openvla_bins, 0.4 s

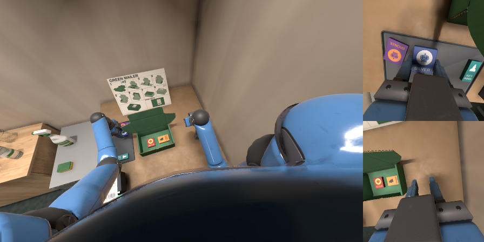R 52 4 752, -14 8 99, 95 -27 15, 32. L -438 87 886, 17 45 88, 28 83 -48, 54. Base. Camera 869, 0 -49 -87

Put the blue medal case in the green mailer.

128 128 128 128 128 128 86 128 118 111 129 128 130 116 128 128 128
